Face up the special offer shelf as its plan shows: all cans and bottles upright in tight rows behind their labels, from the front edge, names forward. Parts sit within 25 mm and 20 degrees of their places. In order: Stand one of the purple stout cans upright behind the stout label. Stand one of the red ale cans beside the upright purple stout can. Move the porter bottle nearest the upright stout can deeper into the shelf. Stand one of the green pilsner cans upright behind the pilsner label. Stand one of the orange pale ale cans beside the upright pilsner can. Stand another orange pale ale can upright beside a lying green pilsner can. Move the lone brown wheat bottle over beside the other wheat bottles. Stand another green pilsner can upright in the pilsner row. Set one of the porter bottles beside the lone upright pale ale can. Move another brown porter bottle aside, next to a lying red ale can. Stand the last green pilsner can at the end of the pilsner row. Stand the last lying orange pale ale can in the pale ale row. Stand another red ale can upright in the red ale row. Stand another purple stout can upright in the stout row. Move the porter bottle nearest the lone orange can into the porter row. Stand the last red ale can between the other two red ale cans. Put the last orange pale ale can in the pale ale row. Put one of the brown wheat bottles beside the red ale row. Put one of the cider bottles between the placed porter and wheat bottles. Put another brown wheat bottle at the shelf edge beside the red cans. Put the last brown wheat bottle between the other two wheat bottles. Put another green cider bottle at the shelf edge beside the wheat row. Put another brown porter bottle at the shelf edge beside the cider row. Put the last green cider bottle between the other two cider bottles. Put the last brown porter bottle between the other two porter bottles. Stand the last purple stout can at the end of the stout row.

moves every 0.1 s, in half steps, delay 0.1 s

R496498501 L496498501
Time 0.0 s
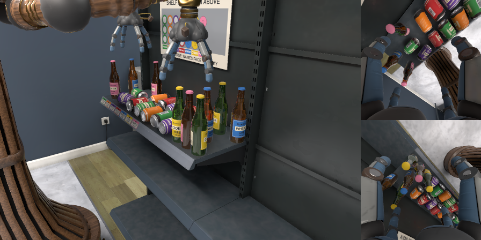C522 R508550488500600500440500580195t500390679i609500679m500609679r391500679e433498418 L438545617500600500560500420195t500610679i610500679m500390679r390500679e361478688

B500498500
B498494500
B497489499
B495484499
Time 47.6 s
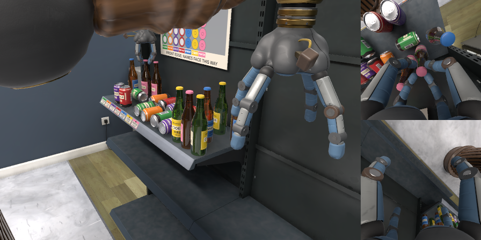C522 R547550367500600500444500583195t500390679i609500679m500609679r391500679e469499300 L452569651500600500419500558036t500528678i528500678m500472678r473500679e360495600

hold
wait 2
L496464499t500503500i503500500m500497501r497500501
L497428497500498500500t500508500i509500500m500492501r491500501
L496410486498488499500t500513500i514500500m500486500r486500500e506456494
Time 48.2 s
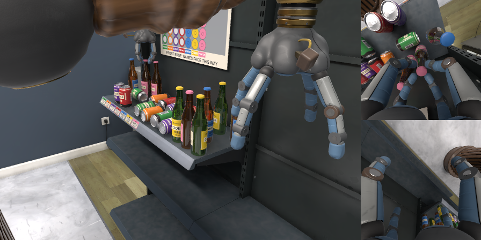C522 R547550367500600500444500583195t500390679i609500679m500609679r391500679e469499300 L452567651500600500419500558037t500529679i528500679m500472679r472500679e360494600

L496418473496478499500t500516500i517500500m500483500r483500500e502456494
L500450458495466496500t500517500i518500500m500481500r482500500e490474499
L501492441491454495500t500518500i519500500m500481500r481500500e480496504
L501518430489442496500t500517500i518500500m500482500r482500500e475496504
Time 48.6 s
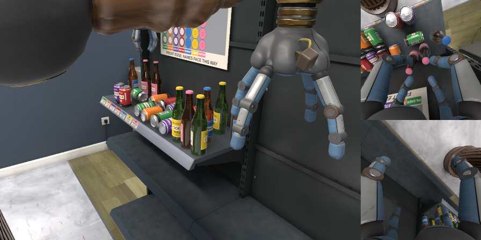C522 R547550366500600500444500583195t500390679i609500679m500609679r391500679e468498300 L452550645502600499410502544073t500547679i545500679m500454679r454500679e357485599

L500532422486434497500e471504505
L500544415484430497500e472518507
L501554411484430499500i503500500e477526507
L499564411481428500500e477532507
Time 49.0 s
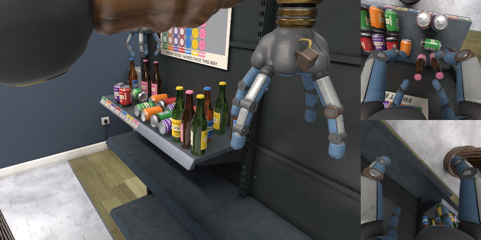C522 R547550367500600500444500583195t500390679i609500679m500609679r391500679e469498300 L453557628507599492400506496106t500563679i562500679m500437679r437500679e349485601

L502572410481428500500e483536507
L502578410480428502500e485538506
L502580408478426503500e490544505
L500580409477426505500e492544504
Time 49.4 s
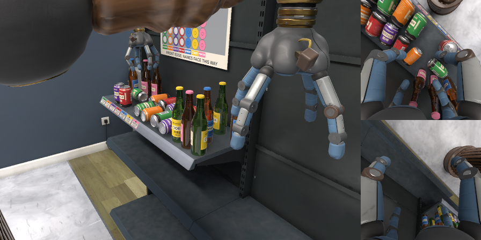C522 R547550367500600500444500583195t500390679i609500679m500609679r391500679e469498300 L455572607512598485418501443107t500563679i564500679m500437679r437500679e343491602

L501584411477430505500e495542502
L500586415477434505500e499546502
L500576426479444505500e502544501
L499562441484456505500
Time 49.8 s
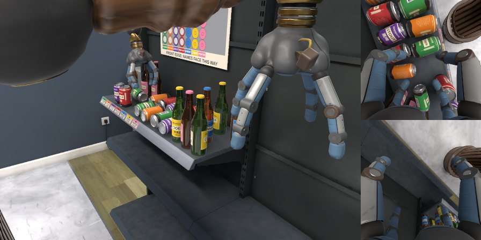C522 R547550367500600500444500583195t500390679i609500679m500609679r391500679e469498300 L456590587518596477461486409107t500563679i564500679m500437679r437500679e341499603

L499540460488472504500
L499522478493484502500
L497510490
L495502496498498499500
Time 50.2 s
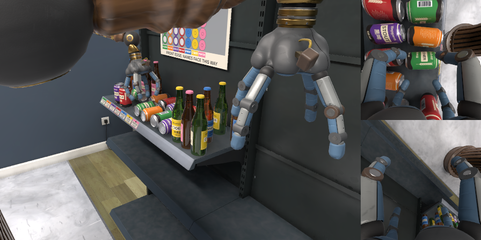C522 R547550367500600500444500583195t500390679i609500679m500609679r391500679e469499300 L456600578521594474485477404107t500563679i564500679m500437679r437500679e341504602

L496498501
hold
L497500501
L501512498
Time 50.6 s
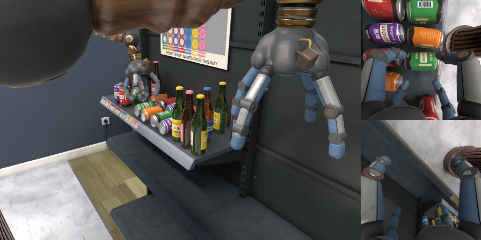C522 R547550367500600500444500583195t500390679i609500679m500609679r391500679e469499300 L456600578521594473486476404107t500563679i564500679m500437679r437500679e341505602

L503526492
L506540487e522524497
L509550486e525530496
L506544489e520526496
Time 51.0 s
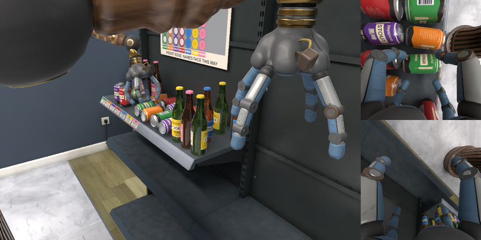C522 R547550367500600500444500583195t500390679i609500679m500609679r391500679e469498300 L457606576521594473485476404107t500563679i564500679m500437679r437500679e343508602

L500528494
L496512499
L492506504
L494506506
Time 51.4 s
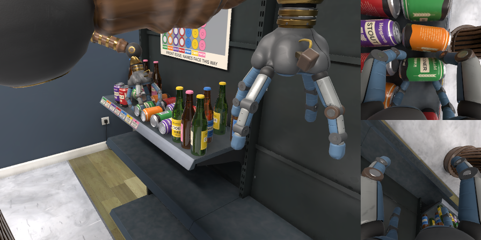C522 R547550367500600500444500583195t500390679i609500679m500609679r391500679e469499300 L459613574521594473485476404107t500563679i564500679m500437679r437500679e345512602

L495510502t500498500i498500500m500502500r502500500
L497510501t500499500i499500500m500508500r507500500
L497508501m500505500r505500500
L498504499i501500500m500505500r505500500
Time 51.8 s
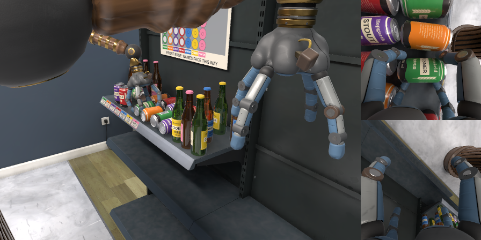C522 R547550367500600500444500583195t500390679i609500679m500609679r391500679e469499300 L458615575521594473485476404105t500563679i563500679m500439679r439500679e345514602

Lm500500499r505500500
Lm500499500r505500500
Lr505500500
Lt500496499i495500499m500505499r504500499
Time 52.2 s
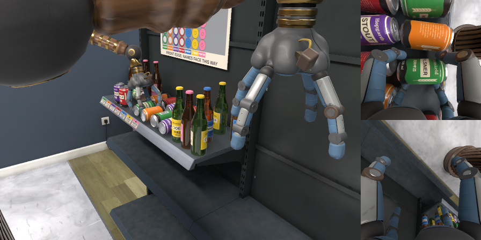C522 R547550367500600500444500583195t500390679i609500679m500609679r391500679e469499300 L458616575521594473485476404101t500563679i563500679m500442679r444500679e345514602

L497498501t500492498i489500498m500512497r509500497
Lt500488497i483500497m500517496r515500496
Li486499498r514502496
Lm502511498
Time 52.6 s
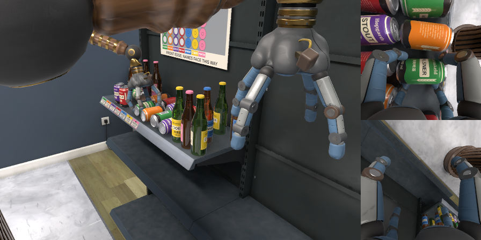C522 R547550367500600500444500583195t500390679i609500679m500609679r391500679e469499300 L458616575521594473485476404093t500559678i559502678m499447678r447498678e345514602

Li490496498m503510498r513505497
Lm504510498
L496494501r513506497
L496468501
L497432501501500498500e499458504
L496410501503506497500t500492499i489495498r513507497
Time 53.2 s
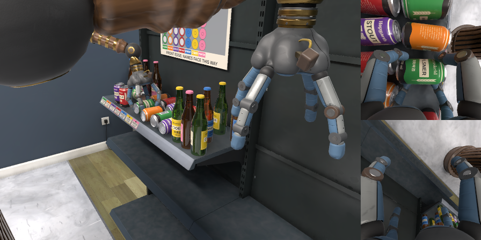C522 R547550367500600500444500583195t500390679i609500679m500609679r391500679e469499300 L458612575521594473486476404091t500559678i558502678m498448678r447498678e344513602

L494410498505512493500
L494442500509518486500m505510498r513508497
L490478503515526482500e478488501
L490496503522536478500
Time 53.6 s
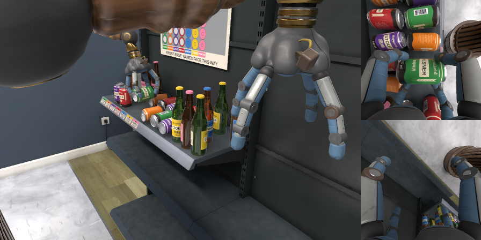C522 R547550366500600500444500583195t500390679i609500679m500609679r391500679e469498300 L458597575526594477473484405092t500559678i557502678m498448678r447498679e340503603

L489498502528544474500i490494497r514508495
L487498502535550472500
L484498503542554470500m506510497r513509496e462492500
L485496501548558470500e465484498
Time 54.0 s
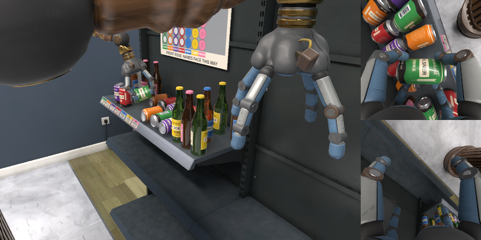C522 R547550367500600500444500583195t500390679i609500679m500609679r391500679e469498300 L456597576538592488441515421091t500559679i558502678m498448678r447499678e332502603

L485496501554560472500e467492497
L482500502557560477500e472498497
L482500502560558480500i490493498m507509498e469502498
L484498503563554482500e473512497
